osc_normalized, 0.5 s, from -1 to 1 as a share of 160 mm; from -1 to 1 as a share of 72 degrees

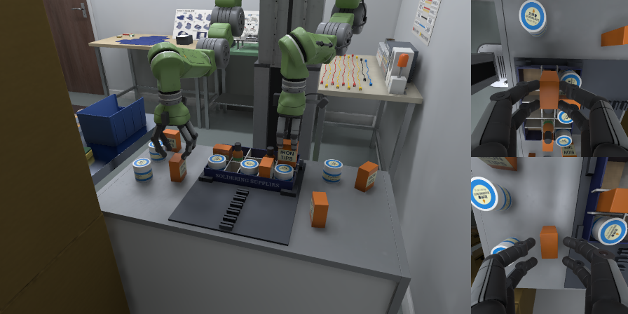R 558 -212 86, 0 0 -100, -7 100 0, 43, tips 18 -29 146, 18 29 146, -18 29 147, -18 -29 146. L 475 98 120, 0 0 -100, 100 0 0, 26, tips 18 21 146, 18 -22 146, -18 -22 146, -18 21 146. Base. Camera 1272 188 522, -83 -26 -50, -29 96 -1

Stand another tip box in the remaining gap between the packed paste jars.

[-0.004, 0.001, -0.118, 0.000, 0.001, 0.007, 0.57, 0.000, 0.047, 0.000, 0.000, -0.056, 0.000, 0.000, -0.054, 0.000, 0.000, 0.045, 0.000, 0.001, 0.001, -0.231, -0.007, 0.002, 0.000, 0.82, 0.000, 0.000, 0.000, 0.000, 0.000, 0.000, 0.000, 0.000, 0.000, 0.000, 0.000, 0.000, 0.000, 0.000, 0.000]
